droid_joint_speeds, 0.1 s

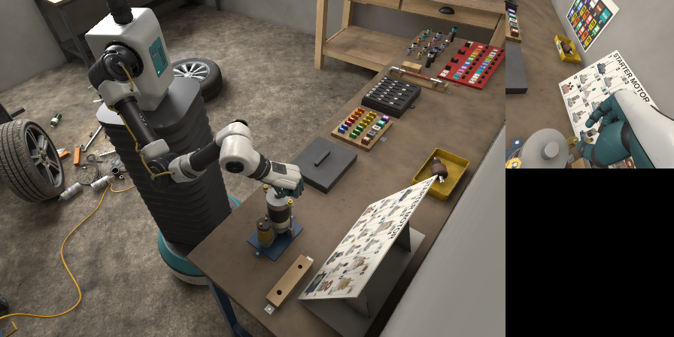R joints 35 30 96 41 -86 -11, 577 -357 237, 12 3 -99, 95 30 12, 11, tips 15 28 125, 15 66 126, 7 43 74, -10 40 66, -21 39 60. Torso joints 441. Base. Camera 684 -927 970, -23 64 -73, 97 24 -10

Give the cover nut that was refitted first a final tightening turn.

[-0.09, 0.01, -0.05, 0.05, 0.12, -0.09, 0.88, 0.001, 0.010, 0.000, -0.004, -0.012, 0.002, 0.000, 0.000, 0.000, 0.000, 0.000, 0.000, 0.000, 0.000, 0.000, 0.000, 0.000, 0.000, 0.00]
